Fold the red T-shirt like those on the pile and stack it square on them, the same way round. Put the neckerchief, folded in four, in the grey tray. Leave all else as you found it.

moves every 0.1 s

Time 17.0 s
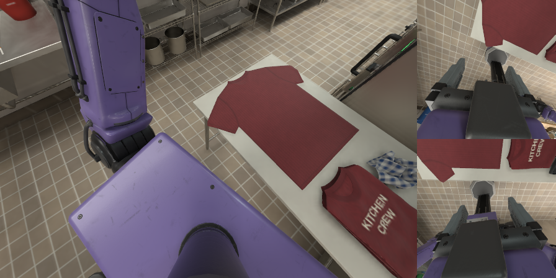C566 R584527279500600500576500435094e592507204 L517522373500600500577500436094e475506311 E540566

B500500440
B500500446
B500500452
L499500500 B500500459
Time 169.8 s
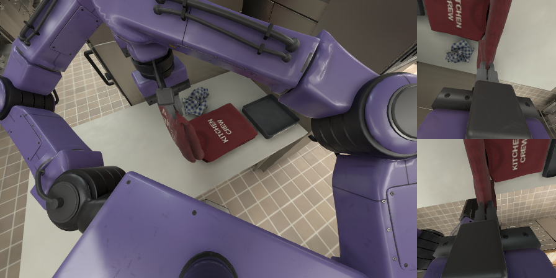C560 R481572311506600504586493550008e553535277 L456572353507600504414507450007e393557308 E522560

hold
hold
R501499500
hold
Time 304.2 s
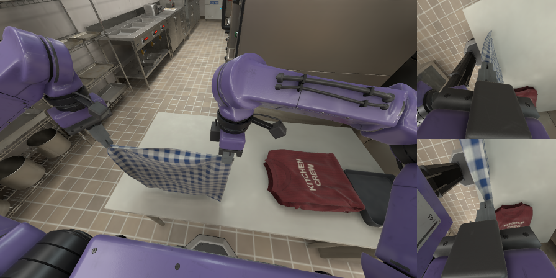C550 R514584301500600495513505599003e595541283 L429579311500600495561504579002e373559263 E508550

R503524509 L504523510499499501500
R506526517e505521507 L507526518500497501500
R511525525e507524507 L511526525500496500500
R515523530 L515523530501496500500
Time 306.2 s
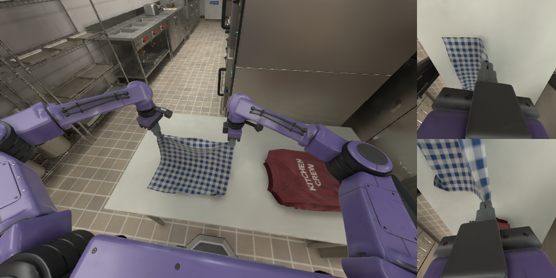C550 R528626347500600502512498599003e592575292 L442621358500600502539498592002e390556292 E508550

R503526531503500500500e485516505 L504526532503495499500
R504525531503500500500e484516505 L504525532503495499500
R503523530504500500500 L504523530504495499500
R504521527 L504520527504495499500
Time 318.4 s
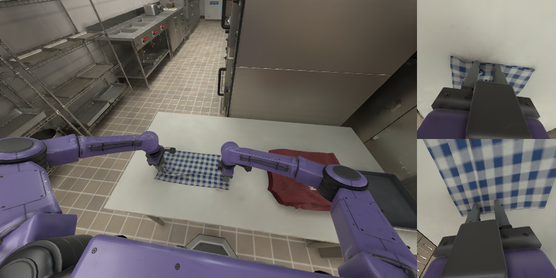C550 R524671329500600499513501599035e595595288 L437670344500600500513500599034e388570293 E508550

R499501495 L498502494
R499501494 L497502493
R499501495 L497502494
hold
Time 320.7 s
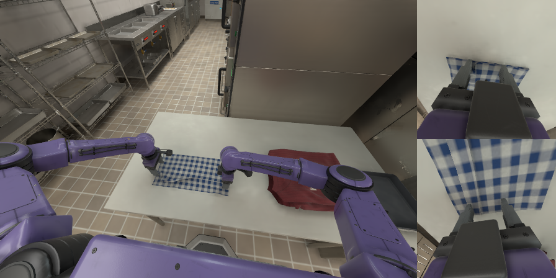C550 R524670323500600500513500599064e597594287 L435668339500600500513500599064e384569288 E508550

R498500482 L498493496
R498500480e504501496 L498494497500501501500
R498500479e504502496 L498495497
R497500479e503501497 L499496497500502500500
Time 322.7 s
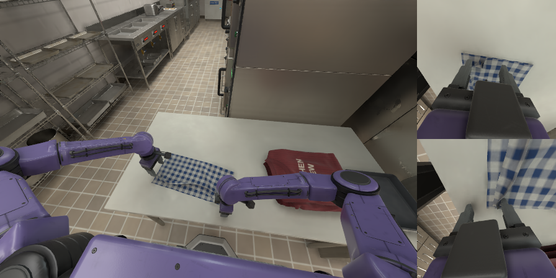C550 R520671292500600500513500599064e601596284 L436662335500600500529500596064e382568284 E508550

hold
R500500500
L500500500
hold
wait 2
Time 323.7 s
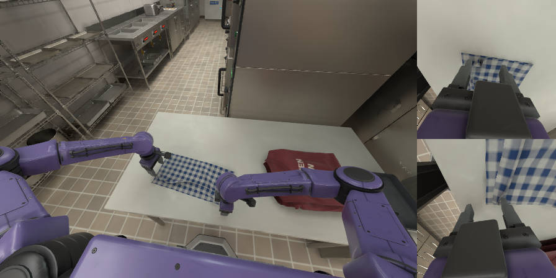C550 R520665292501600500514500599064e601593285 L436662335500600500530500596064e382568284 E508550

R503478511500510500500e504488501
R504480515500511500500e505490500
R504487512500508500500e502492501
hold
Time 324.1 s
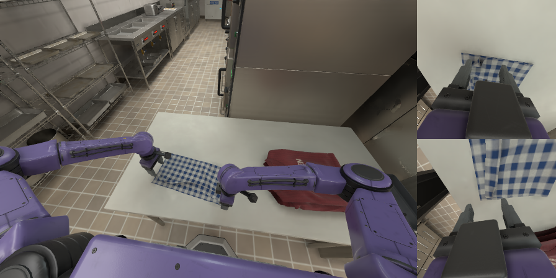C550 R521659297500600500526500597064e602589285 L436662335500600500530500595064e382568284 E508550

hold
hold
R499503501500502500500
R497506504500503500500
R496511506500505500500
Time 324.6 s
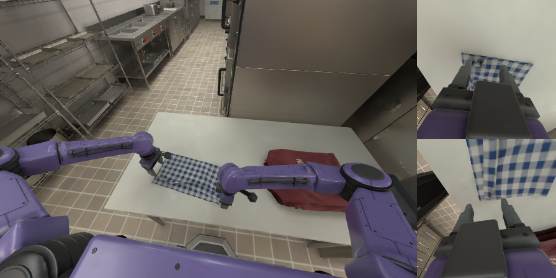C550 R520660298500600500528500596064e602589286 L436662335500600500530500595064e382568284 E508550

R495514507500506500500
R495516506500507500500
R496517504500507500500
R496517501e495512499
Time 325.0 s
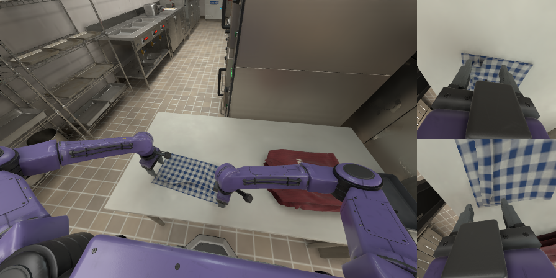C550 R519665300501600500535500594064e599591286 L436662335500600500530500595064e382568284 E508550

R497517498
R496512493
R495507489
R494502485
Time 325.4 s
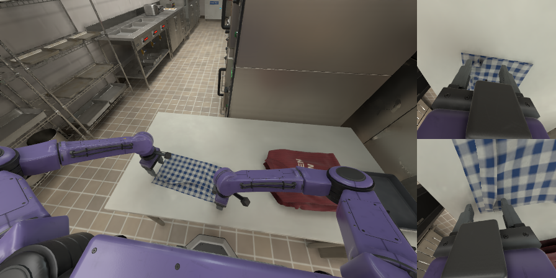C550 R517670298501600500537500593064e598595286 L436662335500600500530500595064e382568284 E508550

R493500482
R493499481e497505500
R493499481e496504501
R494500483
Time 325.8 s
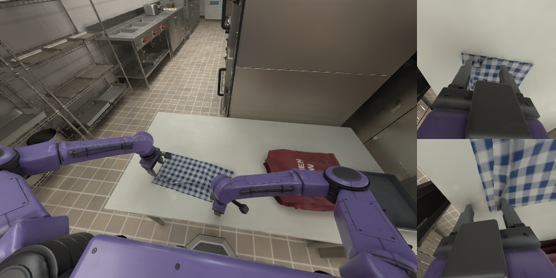C550 R515670292501600500537500593064e596596287 L436662335500600500530500595064e382568284 E508550

R494500485
R495500488
R496500491
R498500494
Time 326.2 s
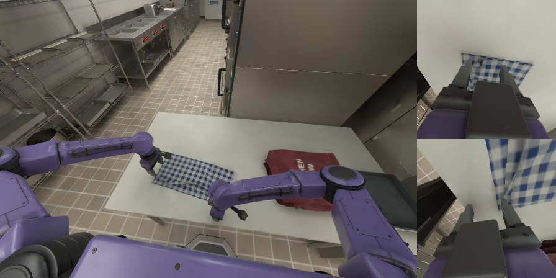C550 R513670287501600500537500593064e595596287 L436662335500600500530500595064e382568284 E508550

hold
hold
hold
R499493498500500501500
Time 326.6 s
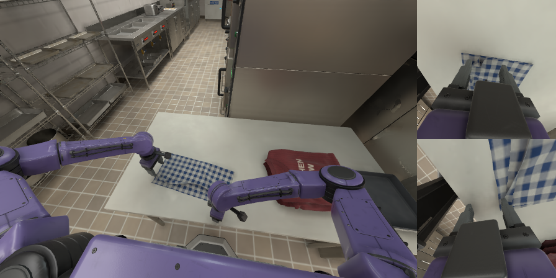C550 R513670286501600500537500593064e594596288 L436662335500600500530500595064e382568284 E508550

R498485497
R494479501e498491504
R489478509e492490507
R483480520e486492509
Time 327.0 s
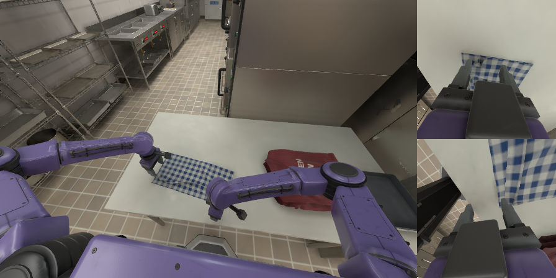C550 R510663288500600500537500593064e594593289 L436662335500600500530500595064e382568285 E508550

R479483530e480492511
R476488534
R476494534
R476497532
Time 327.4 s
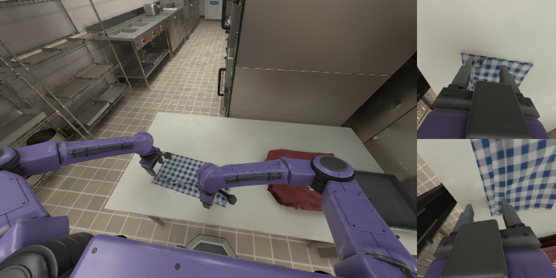C550 R503659299500600500537500593064e586591293 L436662335500600500530500595064e382568284 E508550

R477499531e476501507
R477499531e476505505
R477500530
R477500529500500501500
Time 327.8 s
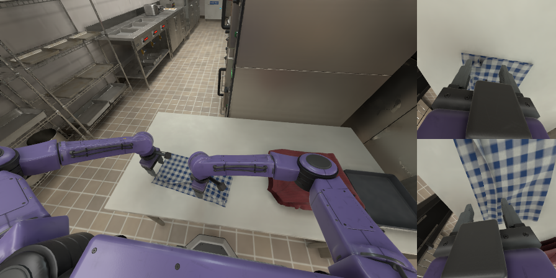C550 R496659308500600500537500593064e577591295 L436662335500600500530500595064e382568284 E508550

R479500526
R483500521
R488500516
R493500510
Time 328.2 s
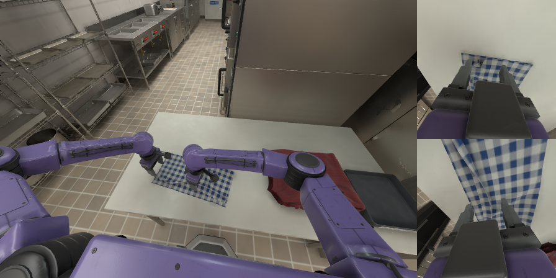C550 R489659317500600499537501593064e570591296 L436662335500600500530500595064e382568284 E508550

hold
hold
hold
R508500496500499500497e507502499 L505500498500500500469
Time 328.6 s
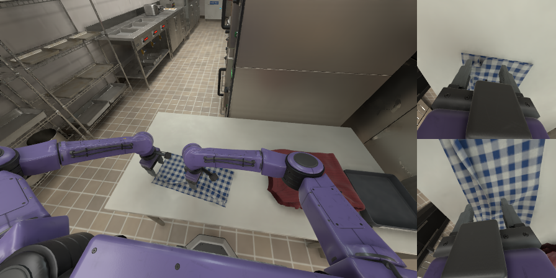C550 R488659318499600500537500593064e569591296 L436662335500600500530500596061e382568284 E508550

R518500493500499499496e518503497 L511499495500501500500
R529501489500499499497 L520499492500502500500
R536502487 L527498490500503500500
R538503486500499500497 L531498489e511498514
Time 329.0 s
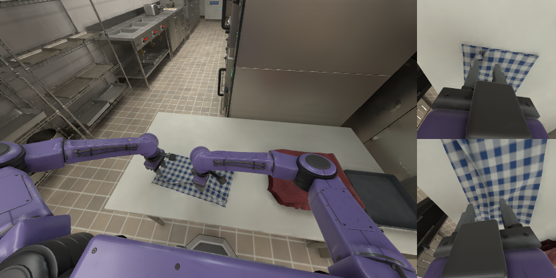C550 R498660314500600500535500593055e577592295 L443662333500600500532500595033e384567287 E508550

R537503486500499500500 L533499489500503500500e513498516
R532503486500499499497 L534499489e516499518
R528503487 L536500489
R525503488500499499497e524502490 L539500489500501500500
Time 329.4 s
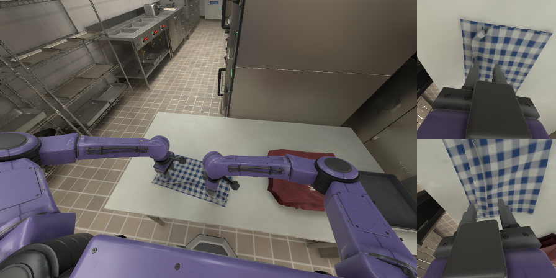C550 R508660310500600500535500594052e589591292 L453661329500600500534500594033e389566293 E508550

R523503488 L542500489
R522504488499500500497 L544500488
R520504489 L545501488e531498524
R517505491500500500497 L542502488e532501522
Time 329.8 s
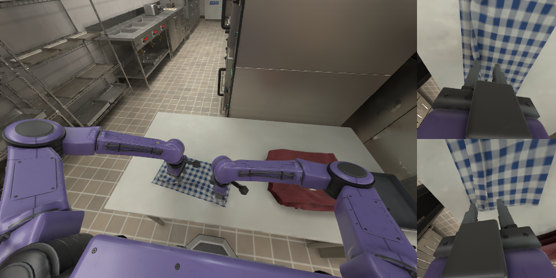C550 R516662305500600500534500594043e596592288 L470662325499600500534500594033e399565302 E508550

R513506492 L538503489e530500519
R509508494500500500497 L530504490e534489517
R505509497 L521507493e534480514
R502510499500500500497 L512511495e528480510
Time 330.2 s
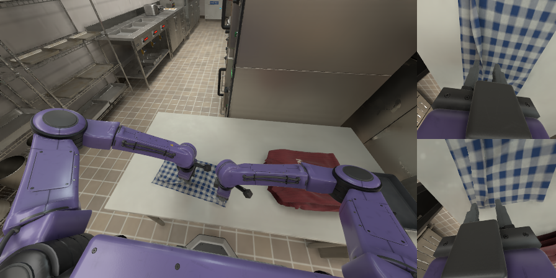C550 R519665303500600500534500594037e600593286 L480664322499600500534500594033e411562308 E508550

R501511499 L506514498e521489507
R500508500500500500497 L502511499e512497504
hold
hold
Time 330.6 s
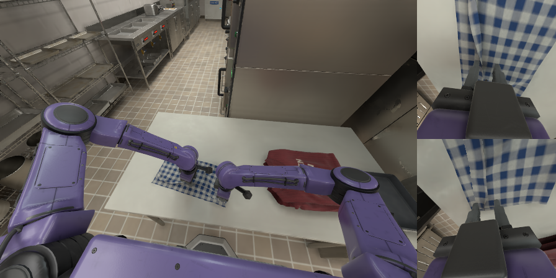C550 R520667303500600500534500594034e600594285 L481667321500600500534500594033e417559310 E508550

hold
R500500499
hold
R500503499 L500503499500502500500
R500507500 L500506499500504500500
R500509499 L500508498500505500500
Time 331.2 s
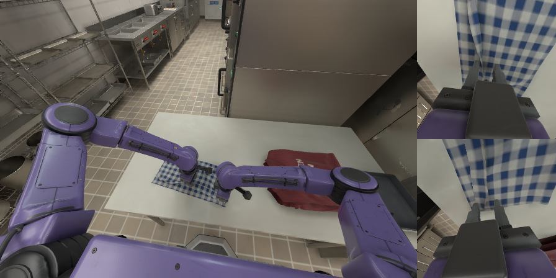C550 R519668303500600500534500594034e599595285 L481668321500600500536500593033e417560310 E508550

R500509499 L501508499499506500500
R500506499 L501506499
hold
R500501500
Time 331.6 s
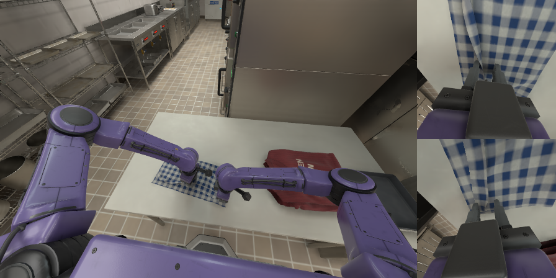C550 R519670303500600500534500594034e599596285 L481670321500600499541501591033e418561311 E508550

hold
hold
R500500499500500500497 L499500499500500500497
L499500498500500500496
R499500498 L499500498501500500497
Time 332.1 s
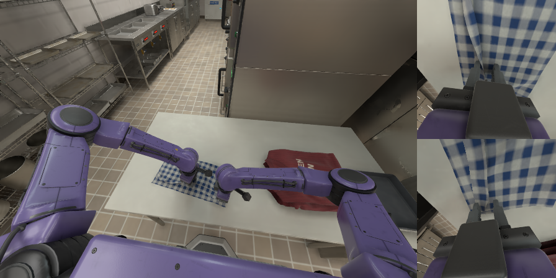C550 R519671303500600500534500594031e599596285 L481670321500600499541501591029e417561311 E508550

R499499497500500500497 L499499498
R499499497 L499499497500500500497
R499500497500500500497 L499500497
R499500498 L499500497500500500497
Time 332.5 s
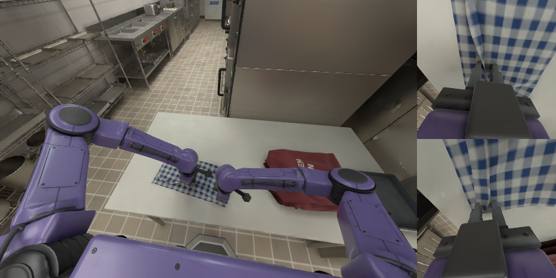C550 R519670302500600500534500594025e599596285 L480670320500600500541500591024e417561311 E508550

R499500497500500500497e499504499 L499500497
R499500497 L499500497500500500497
R499500497500500500497 L498500497
R499500498 L499500498500500500497
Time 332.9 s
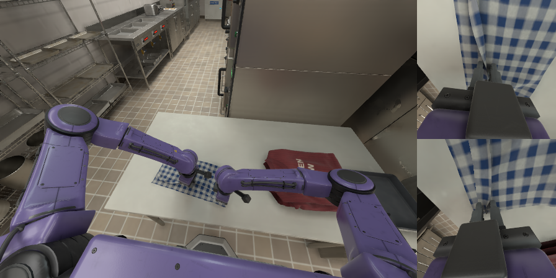C550 R519670301500600500534500594019e599596285 L480670319500600500541500591018e417561311 E508550

R499500498500500500497 L499500498
R499500497 L499500498500500500497
R499500497500500500497 L499500497
R499500497 L499500497500500500497
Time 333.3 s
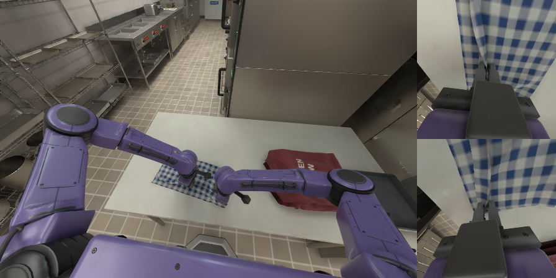C550 R518670300500600500534500594013e599596285 L480670318500600500541500591012e417560310 E508550

R499500497500500500497 L499500497
L499500498500500500497
R499500499500500500497
hold
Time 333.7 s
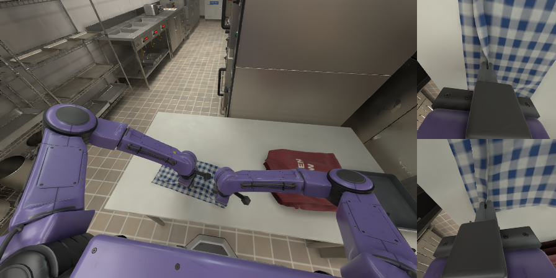C550 R518670299500600500534500594005e599596285 L479670317500600500541500591002e416560310 E508550

R500500500500500500497
hold
hold
R500496500 L500496500
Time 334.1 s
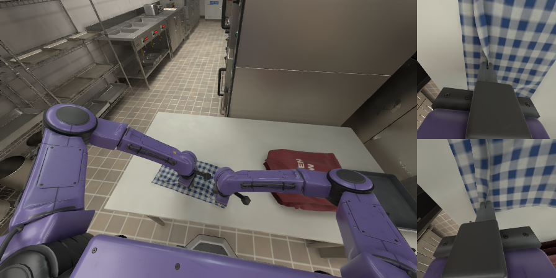C550 R518670299500600500534500594002e599596285 L479670317500600500541500591002e416560310 E508550

R501491500 L501491500500501500500
R501486501500500500508 L501485500500503500500
R501482501 L501482500500504500500e493492496
R501481500e503491501 L501479500500504500500
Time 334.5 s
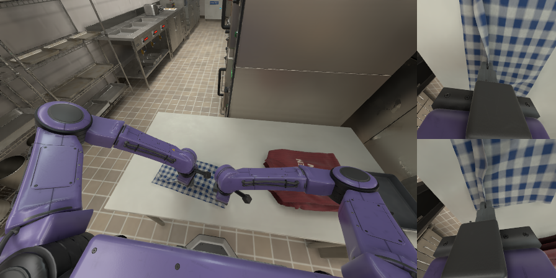C550 R518666300500600500534500594002e599594286 L480665317500600500544500590002e415558309 E508550

R501480500e503491501 L500479499500504500500
R502481500e503491501 L500480500500503500500
R502482501e501490502 L501482500500503500500
R501486501 L501486500500502500500
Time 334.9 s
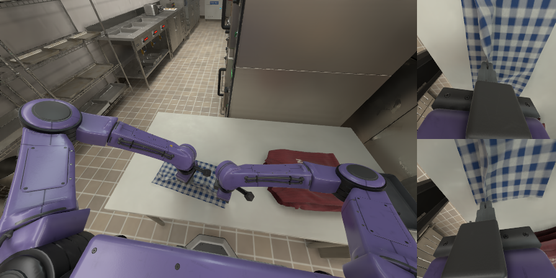C550 R519659300500600500534500594002e600591286 L480659317500600500548500588002e413555307 E508550

R501490500 L501489500500502500500
R500494500 L500494500
R500497500
hold
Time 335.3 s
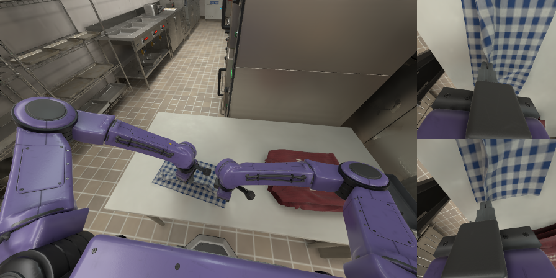C550 R519657300500600500534500594002e601589286 L480656317500600500549500587002e412553307 E508550

hold
Le502497500
Le514482500
L500500499e529465498
Le543453495
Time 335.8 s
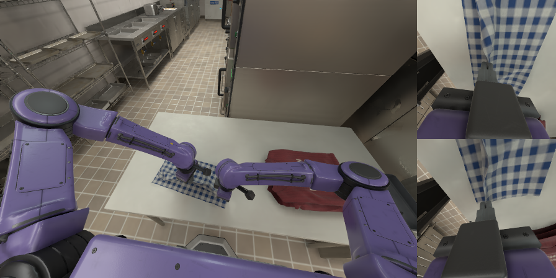C550 R519657300500600500534500594002e601589286 L480657317500600500549500587002e416548307 E508550

Le550452492
L500499500500500500500e553456489
Le554462486
Le552470484
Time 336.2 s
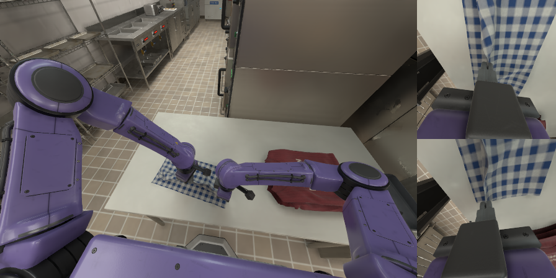C550 R519657300500600500534500594002e601589286 L480657317500600500549500587002e434533303 E508550

Le549476483
Le544482484
Le540487485
L500500501e535491486
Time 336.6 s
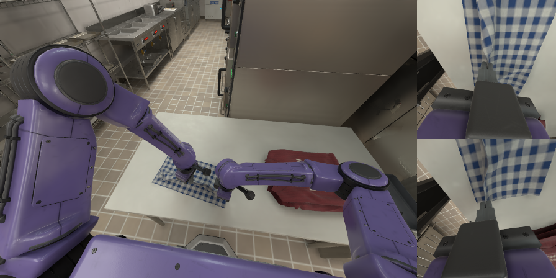C550 R519657300500600500534500594002e601589286 L480657317500600500549500587002e450526298 E508550

Le531493486
Le528495487
Le526496488
Le525497488
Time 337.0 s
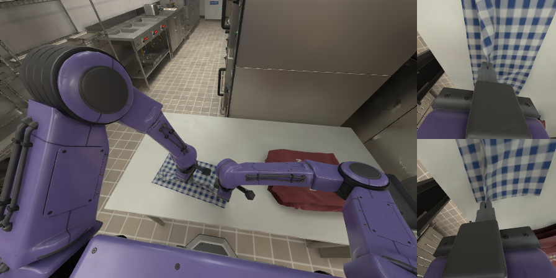C550 R519657300500600500534500594002e601589286 L480657317500600500549500587002e460524293 E508550

Le524499488
Le522500488
R500502499502500499500 L500502498502501499500
R501504498505500498500 L498505495505502498500
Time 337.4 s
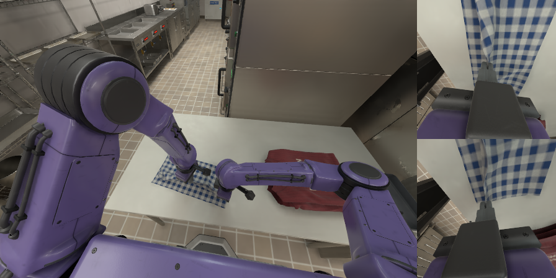C550 R519657300501600501535499594002e600589286 L480657317501600501549499587002e467523289 E508550

R501507496509499497500 L497508491509503497500
R501510495511498496500 L496511488512503497500
R500512494513498496500e493506502 L496513487513504496500
R500513493513498496500e491509502 L497514487514504496500
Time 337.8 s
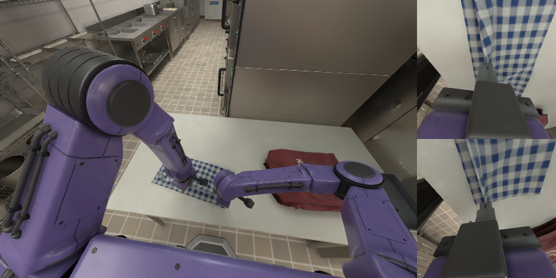C550 R520661298505599514532485593002e599589287 L479661313505599514552485584002e469524289 E508550

R500514493514499495500 L497515489514503496500e504512511
R499515493514499495500 L497515490514502496500e503516514
R499514494513500495500 L497515491513501496500e499520519
R498513494512500496500 L497514492512501496500e497522520
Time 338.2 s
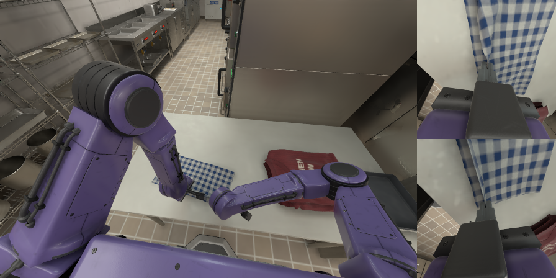C550 R519666296510595530530468590002e595593288 L478666310510595530554469579002e470529294 E508550

R498511495510500497500 L498512494510500496500e496521518
R498509496508500498500 L498509496508500497500e496518515
L499505498e498511509
R500502499 Le499505504
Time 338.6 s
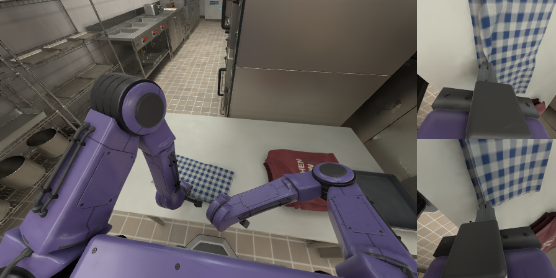C550 R519669295513592538529460587002e591595289 L477669308513592538553461576002e469535299 E508550

R500501499
hold
hold
R500500499497500500528 L500500499497499501528
R500499499494500502500 L499500499494499502500e491494500
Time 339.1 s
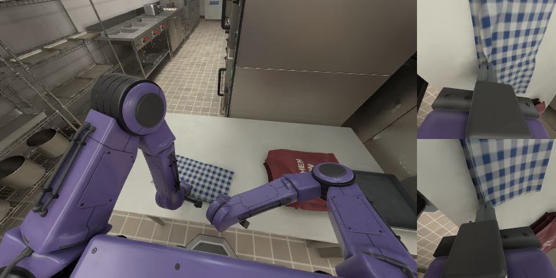C550 R519669294513592537529461587017e591595289 L477669308513592537553462576017e469535299 E508550

R499499498490500503500 L499499498490499504500e488491499
R498499496487499505500 L499500496487500505500
R496500491485499505500 L498499492485500505500
R496501486484499505500 L496500486484500505500
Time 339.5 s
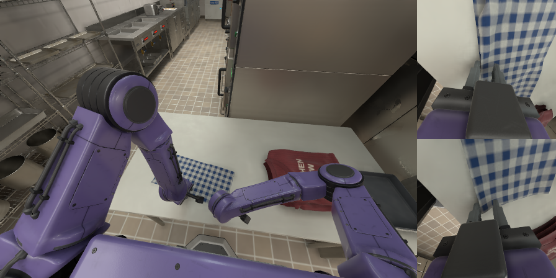C550 R518669293508597524530474592030e595595288 L477669307508597524554475581030e466532298 E508550

R495501482484500505500 L495500482484500505500
R494499482485500505500e507504495 L494499481485500505500
R495491486487500505500e508501495 L495491485487500505500
R497482491490500504500e508495497 L496483491489500504500
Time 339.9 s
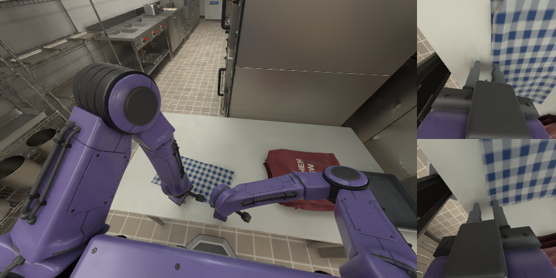C550 R516668287502600506531493595030e597595287 L475668301502600507554493584030e469530295 E508550

R499478495493499502500e506488501 L497480496
R501479498e504488502 L496483499496500501500
R502482500498498500500 L494487502
R503484502500497500500 L490489505499501500500
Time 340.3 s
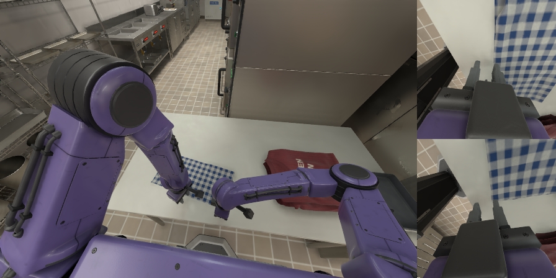C550 R516661286500600500530500595030e599592287 L473662300500600500555500584030e469524289 E508550

R505485504500497500500 L487490507
R507485504500497500500 L484491508
R508486505500497500500 L481492509500501500500
R509487506500497500500 L478493511
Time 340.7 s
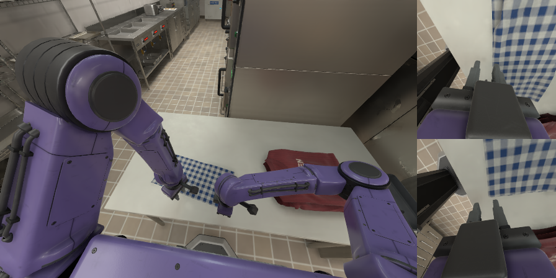C550 R518656287500600500527500596030e601588286 L468659303500600500555500583030e465521289 E508550

R510489508500497500500e510496494 L475494514500502500500
R512491509500497500500 L473495515
R513493509 L472497516
R513495509500498499500 L473498515
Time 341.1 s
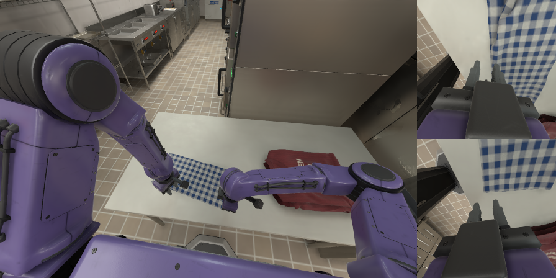C550 R522653290500600500523500597030e605586284 L459657308501600500557500582030e457520290 E508550

R510496508500498499500 L477499513
R508498506 L482499510500501501500
R504499504500499500500 L489499506
L495500503
